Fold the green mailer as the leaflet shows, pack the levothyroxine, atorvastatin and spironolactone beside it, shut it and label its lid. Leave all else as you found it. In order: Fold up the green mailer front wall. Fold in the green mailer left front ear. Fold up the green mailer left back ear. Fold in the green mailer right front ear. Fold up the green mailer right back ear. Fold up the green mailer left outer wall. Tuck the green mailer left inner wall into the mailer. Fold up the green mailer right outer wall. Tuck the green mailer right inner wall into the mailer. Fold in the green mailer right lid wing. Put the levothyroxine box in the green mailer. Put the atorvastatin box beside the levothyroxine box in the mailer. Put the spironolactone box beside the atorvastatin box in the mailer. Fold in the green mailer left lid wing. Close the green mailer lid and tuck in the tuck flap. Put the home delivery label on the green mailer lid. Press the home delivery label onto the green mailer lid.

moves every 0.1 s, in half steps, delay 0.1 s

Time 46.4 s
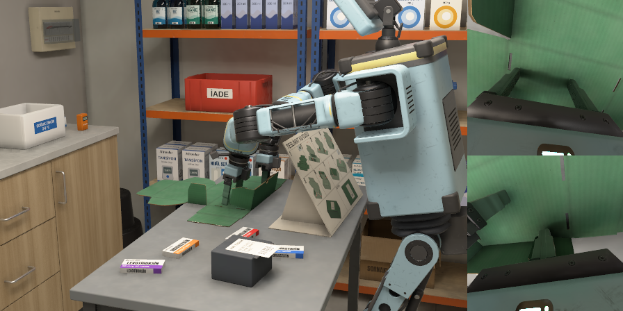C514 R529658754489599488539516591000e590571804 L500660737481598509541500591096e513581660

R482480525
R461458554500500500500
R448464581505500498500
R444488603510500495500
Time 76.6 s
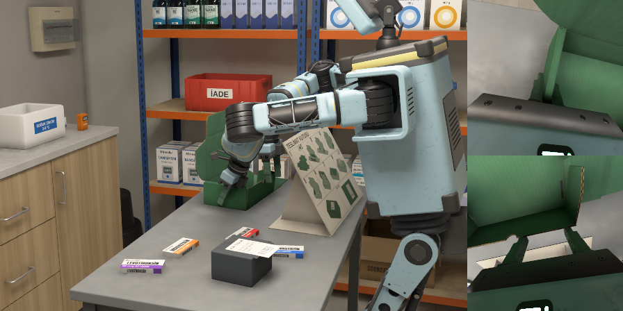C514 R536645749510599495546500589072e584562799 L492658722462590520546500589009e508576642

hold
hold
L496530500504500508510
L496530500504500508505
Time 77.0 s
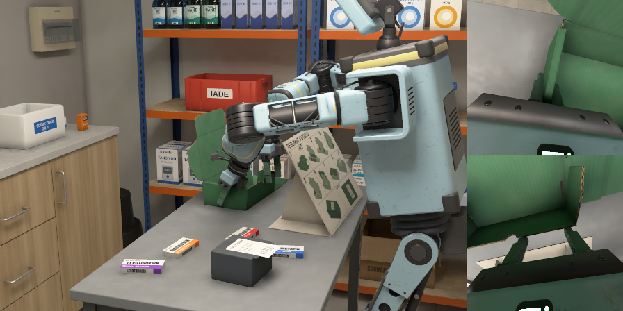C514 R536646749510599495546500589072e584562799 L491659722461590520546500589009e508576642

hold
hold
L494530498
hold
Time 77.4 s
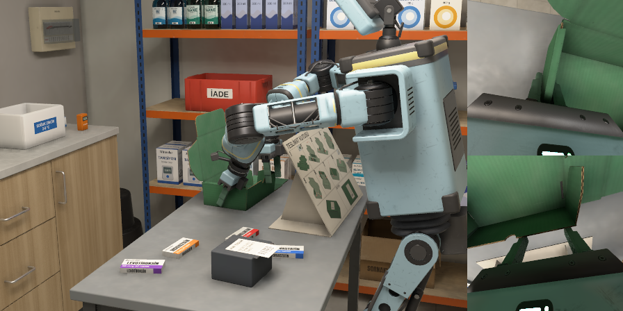C514 R536646749510599495546500589072e584562799 L491659723461590521546499589014e508576642

hold
hold
hold
hold
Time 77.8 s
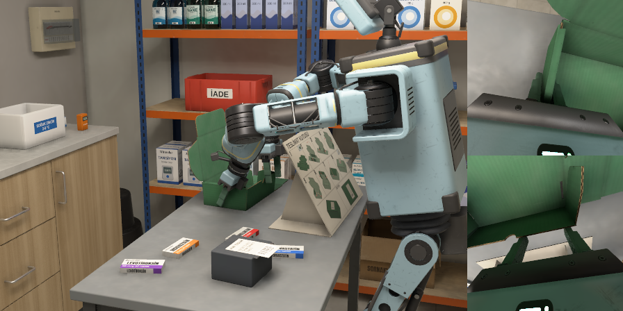C514 R536646749510599495546500589072e584562799 L491659723461590522546499589014e508576641

hold
hold
R511496500
R522488498500502500500
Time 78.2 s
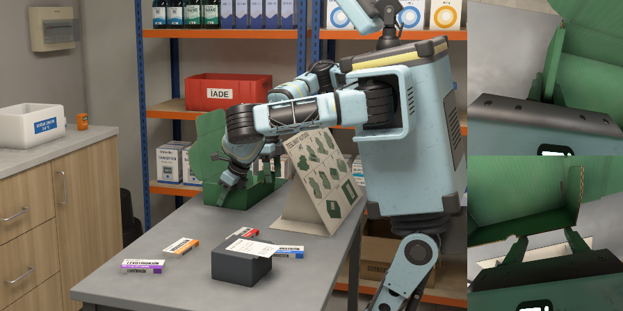C514 R536645749510599495546500589072e584562799 L491659723461590522546499589014e508576642

R517462506503514503500
R502440518505530504504
R486454531506550502500e517464513
R475484540504566501500e510482508
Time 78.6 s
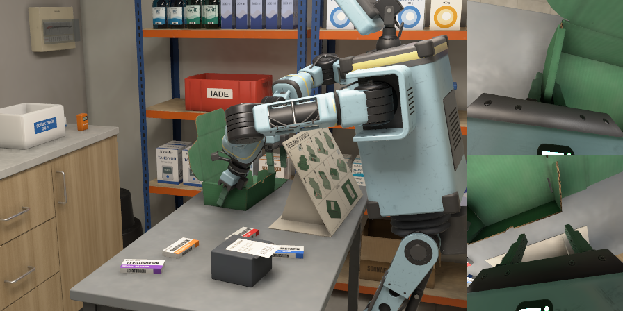C514 R539636752506600497565498576076e589555803 L491659723461589522547499589014e508576642

R467498543504572501500
R467498543504574501500
R468496541504574501500
R468498541504574501500
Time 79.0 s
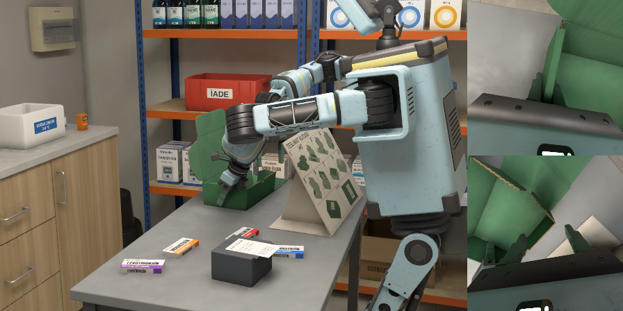C514 R533635760503600497593498536076e590554804 L491659723461589522547499589014e508576641

R464504540504574500500
R461510535504574500500e487498489
R458512531504574501500
R461510530504568501500
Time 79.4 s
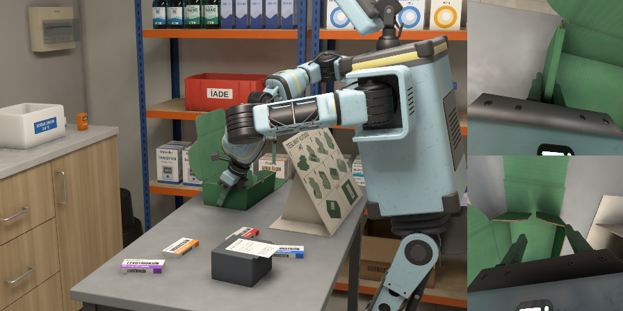C514 R526635768501600499598498479076e589554803 L491659723461589522547499589014e508576641

R475506521502542501500
hold
R496502500
R496502500500500500500
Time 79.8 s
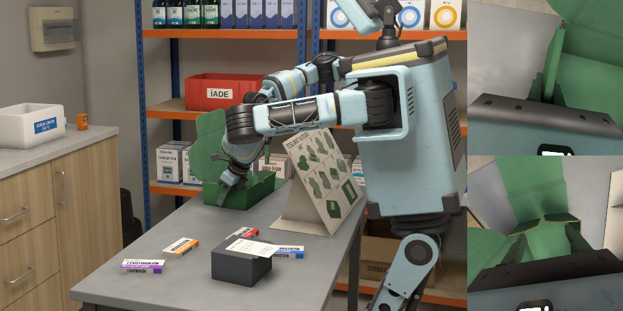C514 R522636772501600500589499455076e587555802 L491659723461589522547499589014e508576641

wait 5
R495502502
hold
R496504500
hold
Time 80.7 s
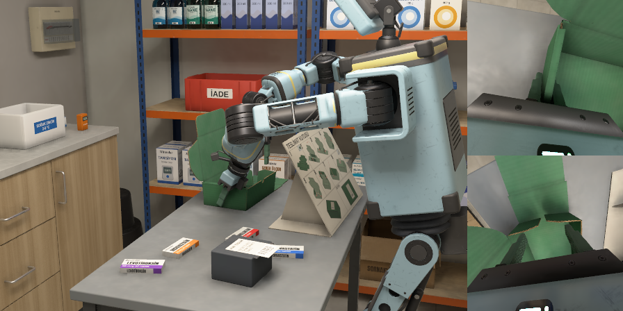C514 R521636772500600500589500455076e587555802 L491659723461589522547499589014e508576641

hold
R493516508500500500497
R489528511500500500497 L495528496500498504500
R493532508 L494514498496500499500
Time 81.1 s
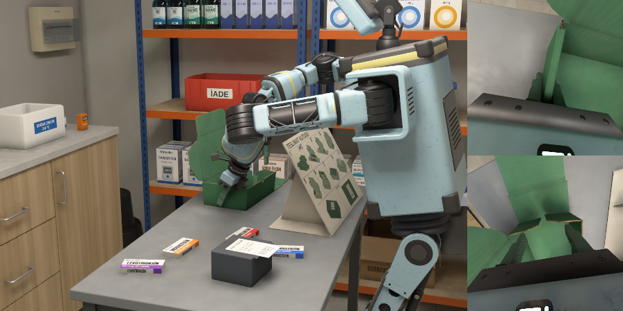C514 R521637772500600500589500455073e587556801 L491659723461589522547499589014e508576641

R496528505500500500491 L496500499492500493500
R499522502 L496498500493500491500
R500520500500500500494 L500502500495500492500
R502524501 L503504499498500495500
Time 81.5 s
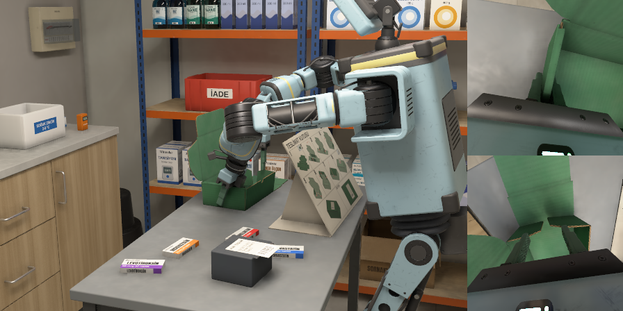C514 R520642773500600500589500455064e586559801 L491658722467593517547500588014e508575643

R502522501
hold
hold
hold
L497504501498500499486
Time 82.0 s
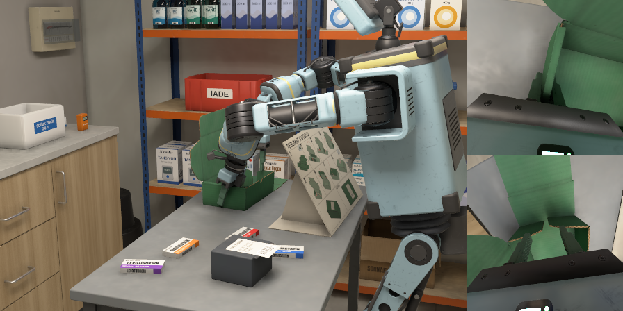C514 R520642773499600500589501455057e586559801 L492659722469594516547500588014e508575643

hold
hold
hold
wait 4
L490504505508500514507e501498498
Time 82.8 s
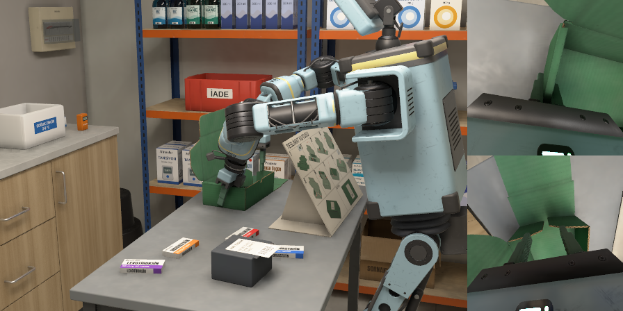C514 R520642773499600501589501455057e586559801 L492659722469594516547500588008e508575643

L482506508514502525500e500504494
L482518508512502524507e501516496
L488532504e504522501
L490534503
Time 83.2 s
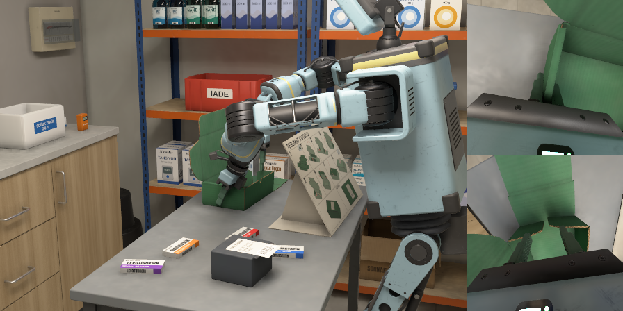C514 R520642773499600501589501455057e586559801 L490659723460589521547500588010e508575642

hold
hold
R502522501 L491532501503500503510
L493532502503500503505
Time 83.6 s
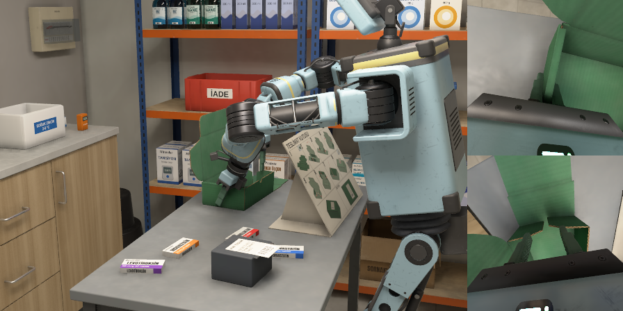C514 R520642773499600500589501455056e586559800 L490659723460589521547500588016e508575642

R502522501
L491530501500500506500
hold
L489530500
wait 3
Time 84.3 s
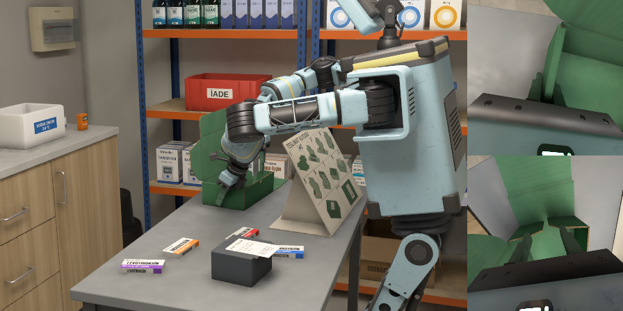C514 R520642773499600500589501455056e586559800 L491659723461589522548499588014e508575642

R500504500499500497510 L494516500502500507486
R501486503499496497516 L498502499
R515468510500478500500 L499500502
R534456523499456502500 L499498502
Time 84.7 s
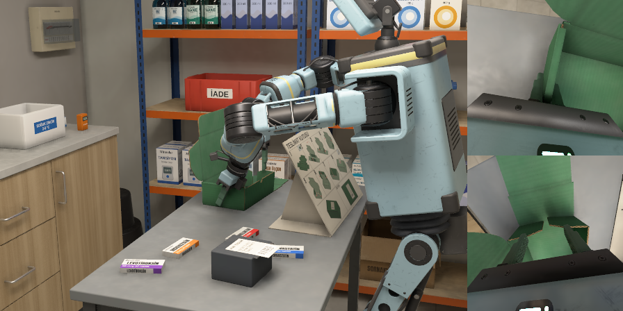C514 R520641774501600500591500458072e586559801 L490659723461589521548500588009e507575642

R557474547501430503500e560474546
R571500573505410504500 L501504496
R564518581504404506500 L503506486498498499500
R549528576502406505500 L503504474498496499500
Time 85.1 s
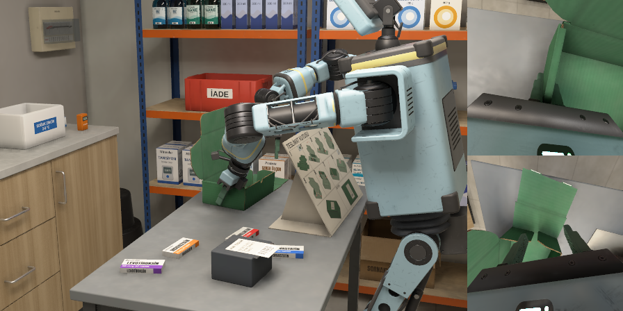C514 R533636786497600502599503514072e599553811 L490658722458588523548500588009e508575641

R516530538501422503500 L504502465500496500500
R482530496500440500500 L503502463500496500500
R467530475499448502500e464516482 L501504462
R470534478499448502500 L503506465500496500500
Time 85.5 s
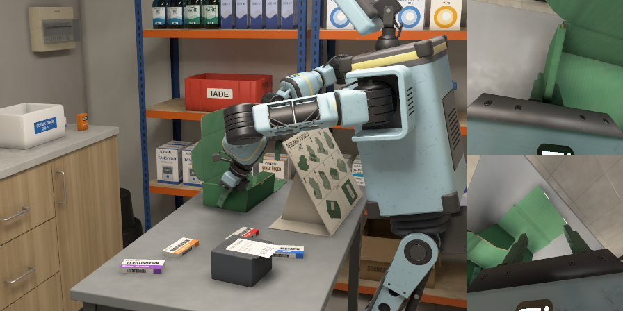C514 R533642791493600499573505568072e604558815 L491658714458588521545500589009e507575634

R488542498499444502500 L504508478e499498487
R510554514499444502500 L503512493
R513562516499462502500
R506562507
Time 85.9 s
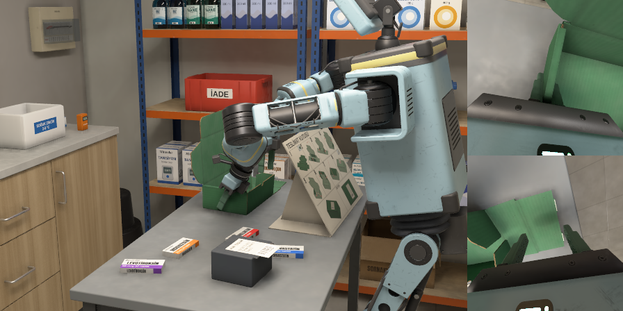C514 R533653792493600496543507590072e603565814 L492658711458588520543500590009e507574632

R499552497
R499542497
R500524500
L500510500
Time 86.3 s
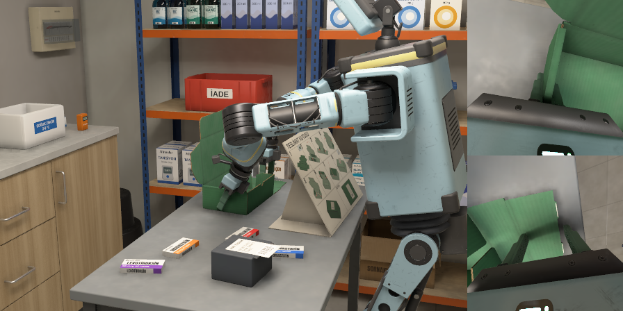C514 R533660792493600497543506590072e602569813 L492658711458588520543500590009e507574632

hold
hold
R502512501
hold
hold
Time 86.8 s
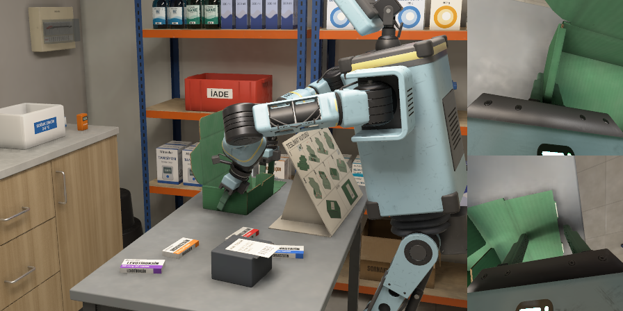C514 R533660792494600497543505590072e601569813 L492658711458589520543500590009e507574632

R494508487
R489504477
R488498476495498502500
R492492482497498503500
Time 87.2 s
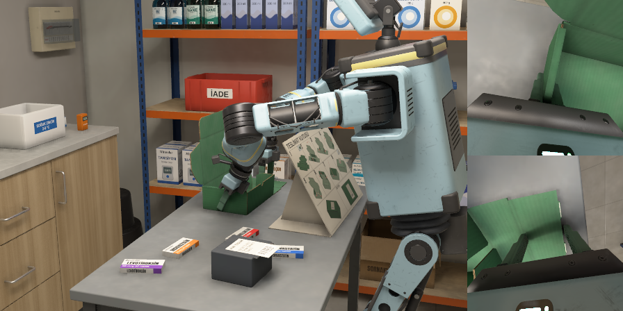C514 R532660790494600498542505590073e600569812 L492659711459589519543500590009e507574632

R493474485502500501500
R491456479508500496500e483466489
R486454469515500493500e464460476 L501508503
R484462464518500492500
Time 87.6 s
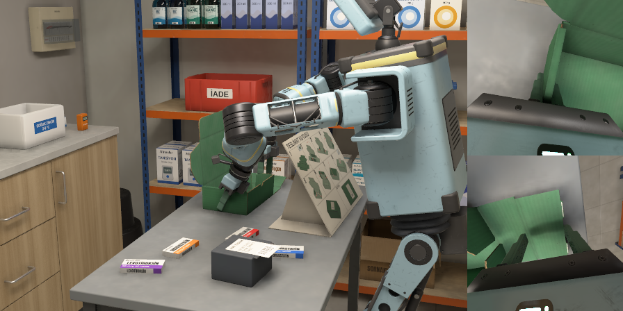C514 R531654788496600504543498590073e598565811 L491659711458589519543501590009e507574632

R494490483503500499500
R505522508482500508500
R518548532474500512500
R519552539477498511500
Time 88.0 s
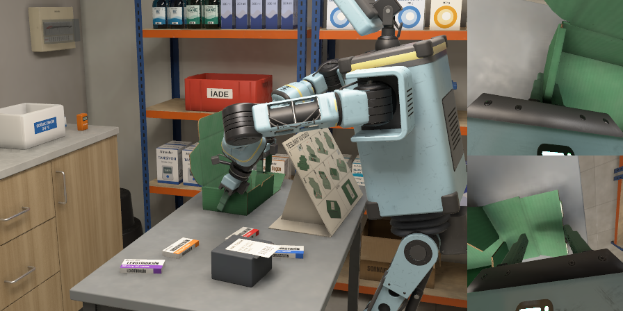C514 R531655789495600501543502590072e599565812 L492659710459589519543501590009e507574632

R505532515485498507500
R492508482490500503500
R486484474
R491468479
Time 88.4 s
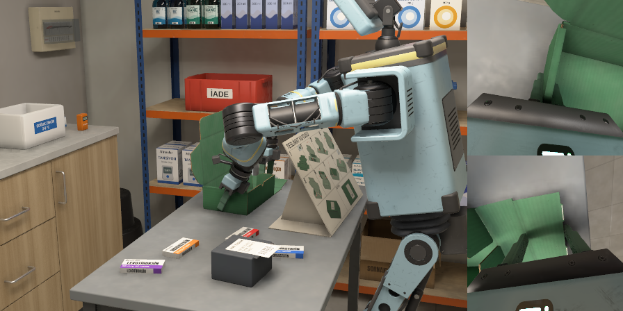C514 R531658789492599493542510590073e602568813 L492659711459589520544500590009e507574632

R487458472
R486456463
R481462454
R480474452498500499467
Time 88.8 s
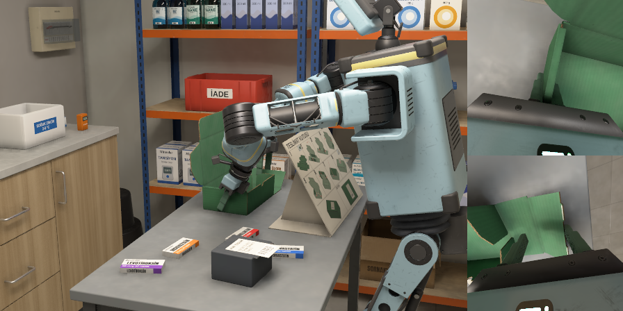C514 R529649785492599494542509590073e601564813 L492659711459589519544501590009e507574632

R490492475505500498500
R502506501512500496460
R505514510511500493464e483492487
R502512507508500495466
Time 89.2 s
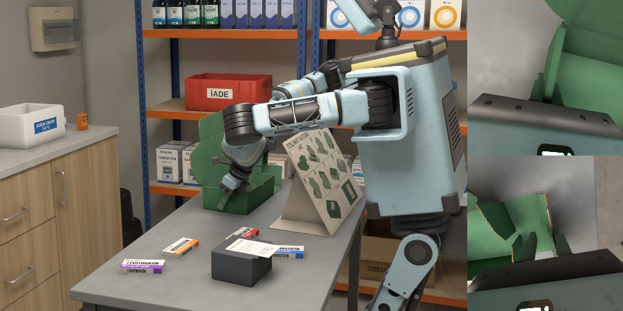C514 R528648781494600499543503590027e596562810 L492659711459589519544501590009e507574632

hold
hold
hold
R501500503
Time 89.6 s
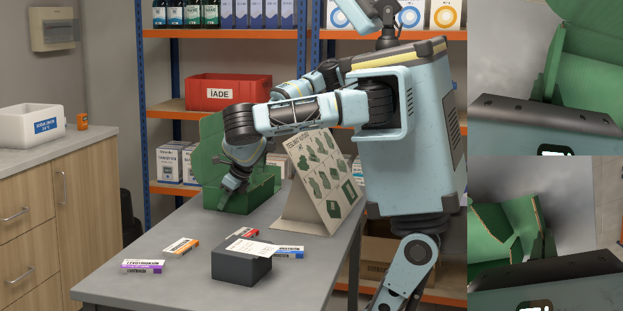C514 R528649782495600502543501590002e595562808 L492659711459589520544500590009e507574632

R499484497
R496466494
R494456487
R491452479503500499500
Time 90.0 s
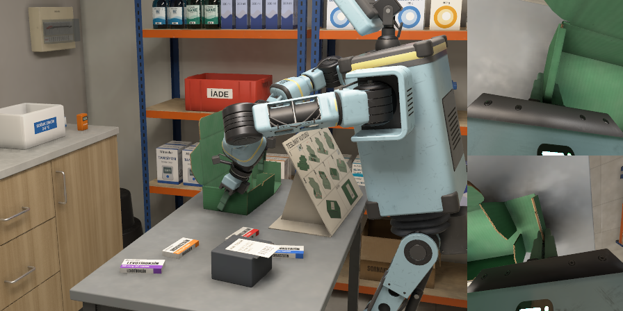C514 R527644781495600502543500590002e595560809 L492659711459589520544500590009e507574632

R484452468508500496500 L497508501500500504500
R479456458514500492500
R475464448524500488500
R469474439532500484500
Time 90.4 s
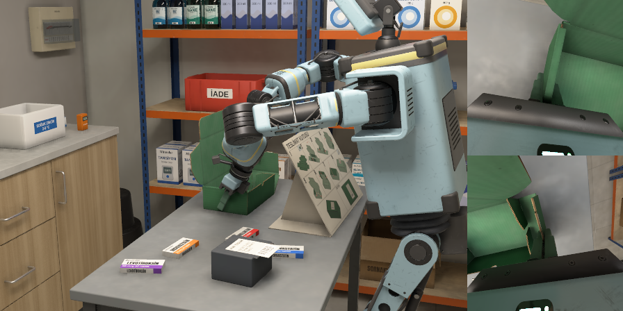C514 R524634773500599511543490590002e589554804 L492659711459589520544500590009e507574632

R469486435536502484500 L497508501
R471494440533502485500
R482500463521500491500
R492502488
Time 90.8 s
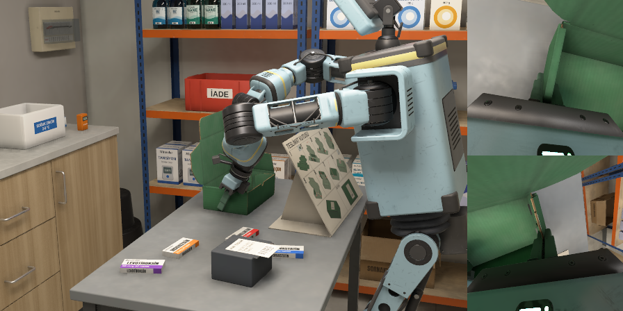C514 R517630760512592536541462583002e571552779 L492659711459589520544500590009e507574632

hold
hold
hold
R498502499500500500528
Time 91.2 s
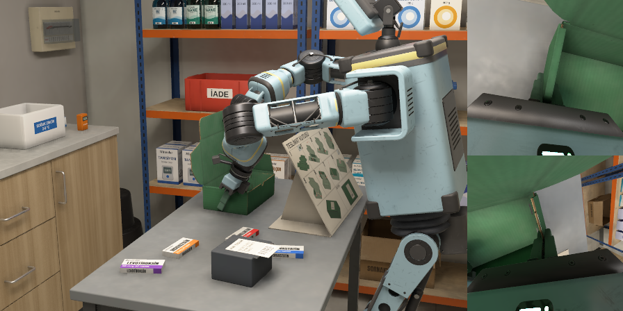C514 R517631760512592536541462583002e571552779 L492659711459589519543500590009e507574632

hold
hold
hold
R501496503497500503520
